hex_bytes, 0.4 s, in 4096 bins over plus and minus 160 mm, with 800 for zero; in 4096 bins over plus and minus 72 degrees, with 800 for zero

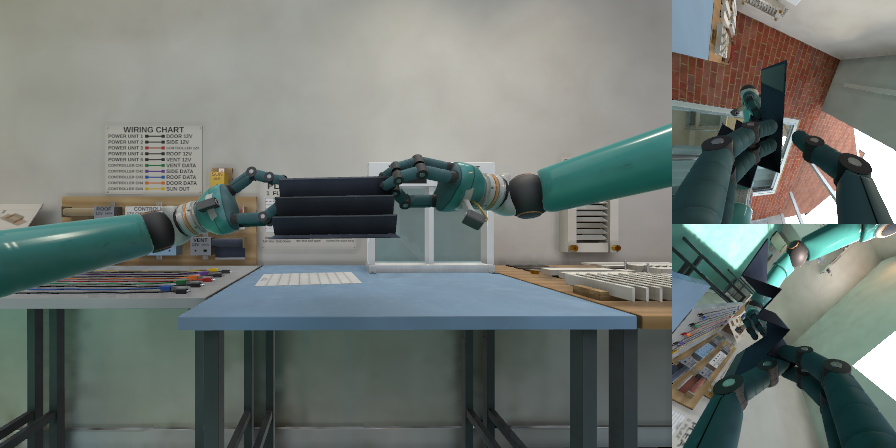R 85 -66 410, -99 -9 -7, 11 -65 -75, 0, tips 0 -3 143, 12 2 145, -12 2 145. L -98 -61 457, 95 -32 2, -32 -92 22, 15, tips 0 17 145, 12 -15 147, -12 -15 147. Base. Head 0 0. Camera 982, 0 0 100, 100 0 0

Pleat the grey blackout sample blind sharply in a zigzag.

800800800800800800FFE8008008008008008008008008007FF7F882E800800800FAF8007C3800800849801800848801800800800800800
